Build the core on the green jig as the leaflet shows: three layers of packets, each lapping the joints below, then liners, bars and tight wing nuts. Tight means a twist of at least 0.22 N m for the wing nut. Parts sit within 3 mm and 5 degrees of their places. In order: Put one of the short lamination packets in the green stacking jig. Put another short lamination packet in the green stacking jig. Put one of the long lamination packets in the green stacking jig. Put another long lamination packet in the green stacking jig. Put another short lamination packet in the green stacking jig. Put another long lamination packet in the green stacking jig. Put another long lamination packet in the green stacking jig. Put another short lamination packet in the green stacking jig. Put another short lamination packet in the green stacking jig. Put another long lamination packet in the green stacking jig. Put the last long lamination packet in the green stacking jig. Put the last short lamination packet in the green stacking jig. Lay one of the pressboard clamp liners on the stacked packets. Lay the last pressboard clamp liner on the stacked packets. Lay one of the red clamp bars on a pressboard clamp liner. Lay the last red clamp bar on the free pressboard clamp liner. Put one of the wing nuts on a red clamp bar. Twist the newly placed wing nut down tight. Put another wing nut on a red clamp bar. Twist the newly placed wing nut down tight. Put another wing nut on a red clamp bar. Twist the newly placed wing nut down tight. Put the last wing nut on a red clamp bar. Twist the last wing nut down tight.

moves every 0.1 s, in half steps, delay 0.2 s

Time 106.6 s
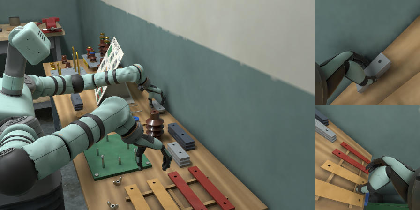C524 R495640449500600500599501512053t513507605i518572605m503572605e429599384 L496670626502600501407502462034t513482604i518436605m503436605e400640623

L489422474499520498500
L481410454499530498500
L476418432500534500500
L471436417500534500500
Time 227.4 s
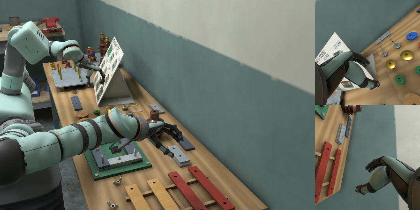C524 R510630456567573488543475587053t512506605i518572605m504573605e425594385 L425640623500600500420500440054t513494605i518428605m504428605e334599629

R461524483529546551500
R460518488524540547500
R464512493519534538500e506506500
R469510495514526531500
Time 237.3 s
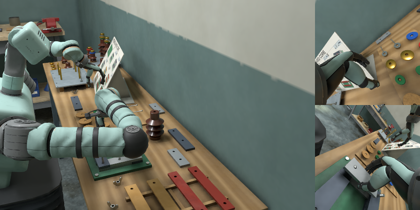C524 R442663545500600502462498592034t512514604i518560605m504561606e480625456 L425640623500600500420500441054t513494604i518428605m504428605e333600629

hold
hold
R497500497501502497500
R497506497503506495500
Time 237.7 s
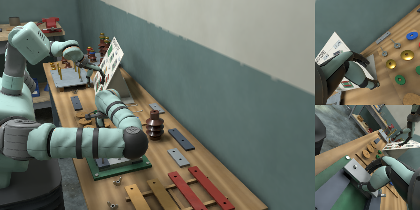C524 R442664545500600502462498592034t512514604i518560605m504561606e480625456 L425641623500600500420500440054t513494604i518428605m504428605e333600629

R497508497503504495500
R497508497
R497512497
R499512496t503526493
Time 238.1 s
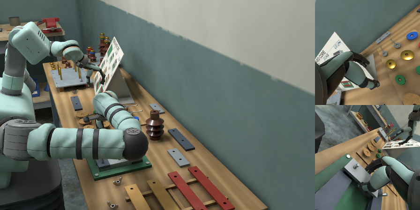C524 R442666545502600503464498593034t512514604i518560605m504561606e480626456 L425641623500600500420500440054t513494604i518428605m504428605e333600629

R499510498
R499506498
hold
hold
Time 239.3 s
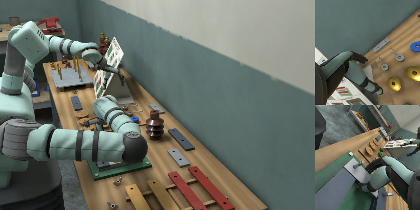C524 R442670545503600503464498593038t513512605i518562605m504563606e480629456 L448645625499600500415499447081t513509603i518413605m504411605e353592632

R499472496t500495500i500508500m500508500 L596514504501510497500
R503448489t500497500 L594518505501510497500
R514432466m500504500 L592524504501510497500
R528426443t500499500 L587532503501510497500
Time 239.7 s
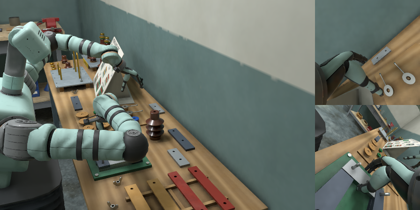C524 R442666545503600503464498593049t513508605i518569605m504570606e480628456 L470649627499600500411499454081t513511603i518411604m504411605e374590630

R540438424 L570540500501510497500
R547454413 L549544501501508497500
R548468409 L525538500
R548476409498502501500 L506528498
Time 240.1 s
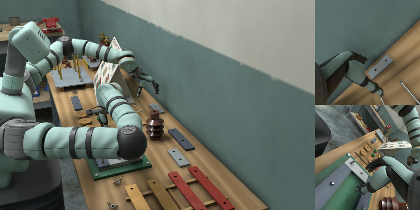C524 R450653532503600504464498593053t513506605i518572605m504572606e480617443 L487657628499600500408499460081t513511603i518411604m504411605e392595626

R544482416498516501500 L497514499
R539486426499530503500
R536490431499536503500
R535490434498536501500
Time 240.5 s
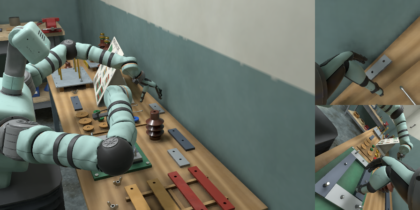C524 R460648513503600504472497596053t512506605i518572605m504572606e472613420 L489663628500600500408500461081t513511603i518411604m504411605e396599625

R535490434496536501500
R535490434498538501500
R535490434498538501500
R533488434498536501500
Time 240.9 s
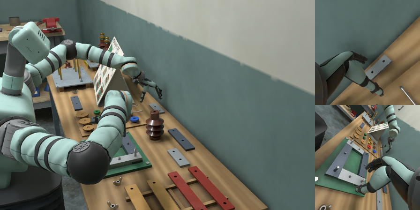C524 R468646498502600502500498600053t512506605i518572605m504572606e460607403 L489663628500600500408500461081t513511603i518411604m504411605e396599625

R534488436498536501500
R536490436498538501500
R535490434500538500500
R533490434501536502500
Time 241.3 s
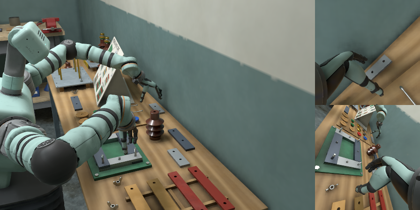C524 R476644484502600501528499596053t512506605i518572605m504572606e446599393 L489663628500600500408500461081t513511603i518411604m504411605e396599625

R533488434499536503500
R535488434498538501500
R534488436498538501500
R534490436498536501500
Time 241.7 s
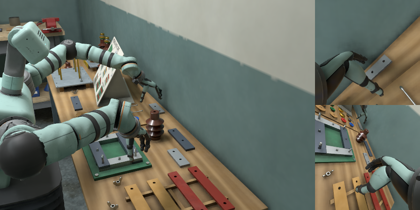C524 R484643469500600501554499584053t512506605i518572605m504572606e433592388 L489663628500600500408500461081t513511603i518411604m504411605e396599625

R529492442500532500500
R524490452500528500500
R516492465497520499500
R510494478497512499500
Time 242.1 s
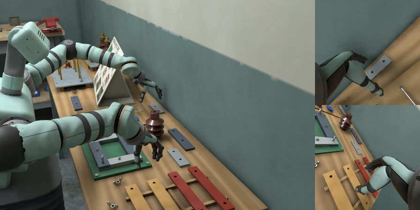C524 R492641456500600501574499567053t512506605i518572605m504572606e424588387 L489663628500600500408500461081t513511603i518411604m504411605e396599625

R505494488500506500500
hold
hold
hold
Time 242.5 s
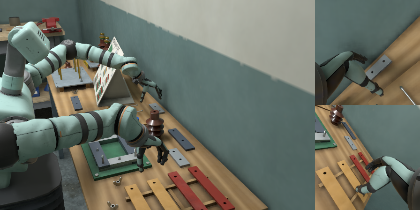C524 R494640452500600501580500561053t512506605i518572605m504572606e422586388 L489663628500600500408500461081t513511603i518411604m504411605e396599625

hold
hold
R496498501
hold
R496496501
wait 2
L500508500499502503500
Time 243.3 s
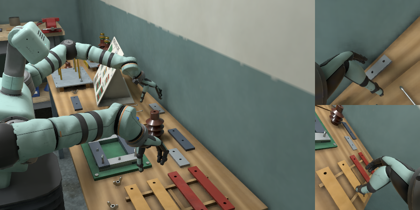C524 R494640452500600500579500561053t512506605i518572605m504572606e422586388 L489663628500600500408500461081t513511603i518411604m504411605e396599625

L502520499497502505500
L503526497496502508500
L503524497496500506500
L502522499499500503500
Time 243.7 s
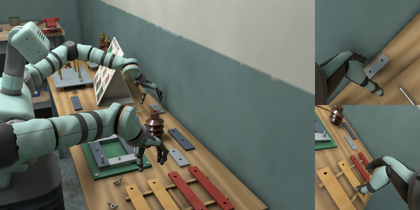C524 R494640452500600501579500561053t512506605i518572605m504572606e422586388 L490666628497600499408497462081t513511603i518411604m504411605e397601625

L498518501
L498516501
L498512501500500500500
L498508501
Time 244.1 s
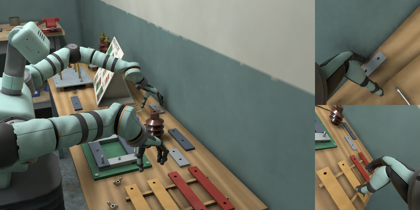C524 R494640452500600501579500561053t512506605i518572605m504572606e422586388 L490672628495600498408494462081t513511603i518411604m504411605e400604624

L497504499t500498501i500503501m500503500
L497500499t500494502i500504502m500503501
L498498501t500498500i500502500m500502500
Lt500495501i500503501m500503500
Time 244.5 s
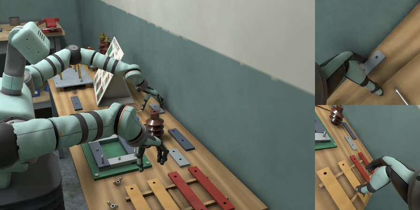C524 R494640452500600501579500561053t512506605i518572605m504572606e422586388 L491674628495600498408494462081t513510603i518411604m504411605e400605624

L497498499t500488502i499508502m500505500
Lt500477503i499514503m500508501
Lt500477502i499514503m500508501
Lt500485501i500510501m500508500
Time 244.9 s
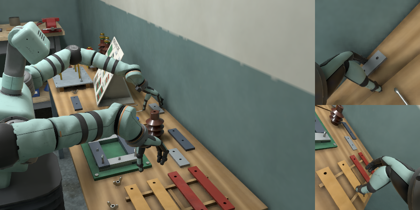C524 R494640452500600501579500561053t512506605i518572605m504572606e422586388 L491674628495600498407494462073t513501605i518417606m504415605e400605624

L498500501t501488499i500508500m500506499
L498500501t500495500i500505500
L497500499501500497500t500495500i500505500m500502500
L496500499503500495500t499509498i501503497m500507500
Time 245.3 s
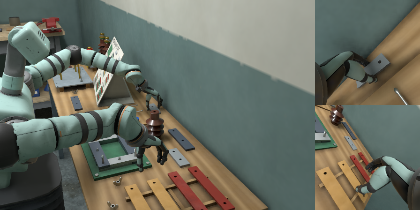C524 R494640452500600500579500561053t512506605i518572605m504572606e422586388 L491674628495600498408494462041t513481607i517430608m504425605e401605624

L496500499502500493500t500517496i501496496m500501500
L497502499502500493500t500512496i501503495m500507500
L497500499502500493500t500508498i500497497m500499500
L498498501503500495500t500501500i500501500m500502500
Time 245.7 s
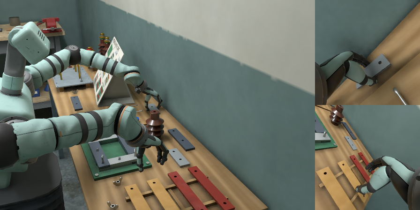C524 R494640452500600501579500561053t512506605i518572605m504572606e422586388 L491675628499600499407498462047t513489605i518430605m504429605e400605625

L498498501501500497500t500499501i499501502
L498498501501500497500t500498501i500501502
hold
Lt500497500
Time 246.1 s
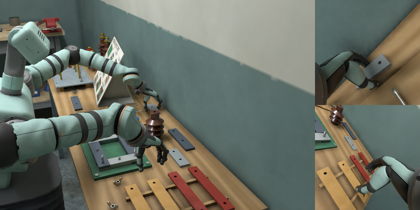C524 R494640452500600501579500561053t512506605i518572605m504572606e422586388 L491675628502600501407502462050t513493604i518431605m504430605e399606625

L501498502t500497500
L505500503
Lt500497500
hold
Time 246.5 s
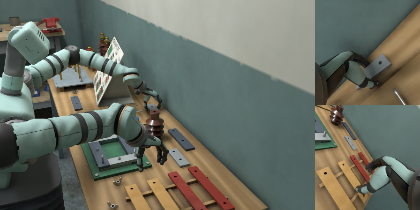C524 R494640452500600501579500561053t512506605i518572605m504572606e422586388 L492675628502600501407502462048t513492604i518431605m504431605e399606625

hold
L499498503499508498500t500500501i500497500m500497500
L499498504499516498500t500497500i499500500m499500500
L497500503499514498500
L496500501501510497500i500501500m500502500
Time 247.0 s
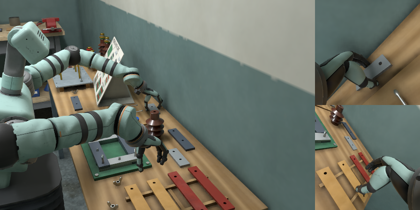C524 R494640452500600501579500561053t512506605i518572605m504572606e422586388 L492675628502600501406502465049t513491605i518431605m504430605e399606625

L496500501502506499500t499497500
Lt498498500
hold
Lt498496500i500503500m500503500
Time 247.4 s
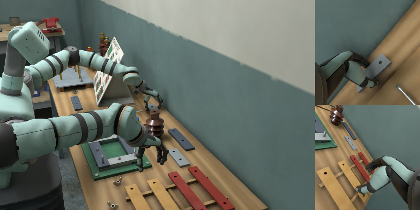C524 R494640452500600501579500561053t512506605i518572605m504572606e422586388 L492675629503600501404503472047t514490605i518431605m503431605e398607626

Lt499495500i500505500m500505500
Li500505500m500505500
Li500505500m500505500
Lt499495500i500505500m500505500
Li500505500m500501500
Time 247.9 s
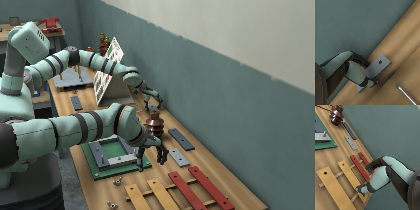C524 R494640452500600501579500561053t512506605i518572605m504572606e422586388 L492675629502600501404503472041t513488605i518435605m504435605e398607626

L498500501i500499500m500499500
Lt500495499i500503499m500502499
Lt501484497i500509498m500506498
Lt502475494i499516496m500509498
Lt502474493i499516496m500509498
Lt502473493i499517496m500509498
Lm500509498
hold
L498500501
hold
